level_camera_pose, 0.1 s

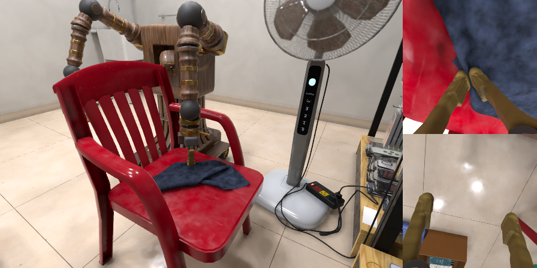R -577 374 1001, 0 100 0, 83 0 -56, 100. L -39 447 709, 0 100 1, 13 1 -99, 2. Camera 826, 0 42 91, 100 0 0
R356594500500600500583500444100 L490612427500600501513501401002

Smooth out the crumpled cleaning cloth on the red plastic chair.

R356593500500600500583500444100 L487610432499600510511510401000
